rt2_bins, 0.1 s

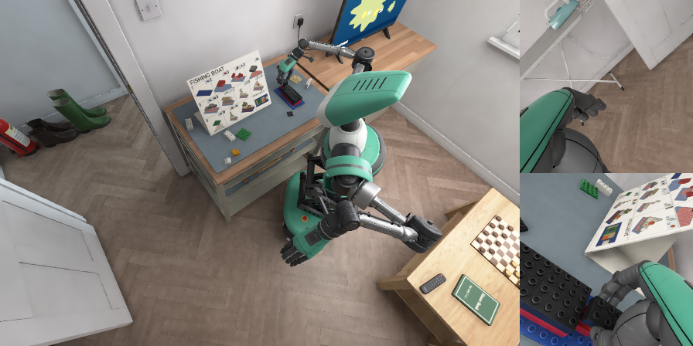R 391 -484 76, 4 7 -100, 69 72 8, 25, tips 15 27 124, 24 68 125, 7 68 125, -10 42 57, -22 41 52. L 244 500 265, 0 1 -100, -77 -64 0, 96, tips 15 12 123, 21 -106 124, 4 -106 125, -13 -107 122, -28 -104 102. Base. Camera 379 674 1054, 4 -46 -88, -98 -17 4

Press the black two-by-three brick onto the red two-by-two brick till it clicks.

0 127 129 127 128 128 128 227 128 128 128 128 128 128 128 128 127 128 128 128 127 129 127 128 128 128 128 128 128 0 128 128 128 128 128 128 128 128 128 128 128 128 128 128 128 128 128 128
